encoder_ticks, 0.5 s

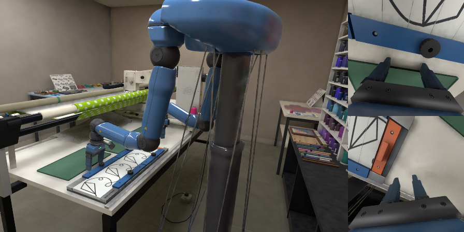R joints -4 -1 110 0 -110 129, 424 -189 928, 0 0 -100, 82 -57 0, 34. L joints 8 5 93 -1 -90 9, 492 278 866, 13 4 -99, -29 96 0, 80. Torso joints 777. Base. Camera -460 854 1422, 58 -77 -25, -79 -61 5
2000,2042,3305,2051,798,3519,34,2138,2102,3104,2032,1027,2152,80,777,0,0,2048

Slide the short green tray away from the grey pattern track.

1999,2043,3304,2051,798,3520,34,2151,2223,2945,2033,1063,2145,80,777,0,0,2048
